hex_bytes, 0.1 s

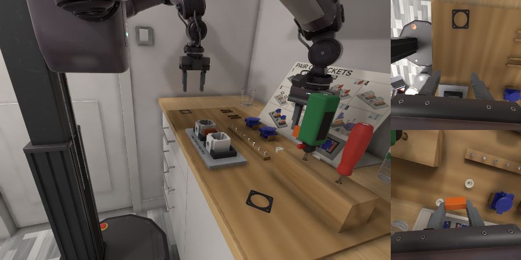R 328 214 524, 0 100 0, -60 0 80, 39. L 0 166 783, 0 100 0, 95 0 30, 60. Base. Camera 317, 2 41 91, 100 -5 0

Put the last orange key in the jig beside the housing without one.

7F78777BC7FC80161EBC180080080080080080074B800800800
